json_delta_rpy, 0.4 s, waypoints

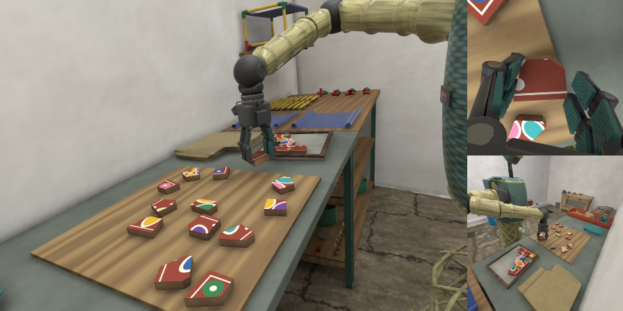R 603 -173 79, 1 0 -100, -68 -73 -1, 61. Base. Camera 328 579 344, 41 -86 -31, -91 -38 -13

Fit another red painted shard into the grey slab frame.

{"arm": {"position": {"x": -4.2, "y": -99.0, "z": 1.8}, "rotation": {"roll": -0.6, "pitch": 0.2, "yaw": 26.9}, "grip": 0.44}, "base": {"forward": 0.1, "left": 0.0, "turn_left": 0.0}}
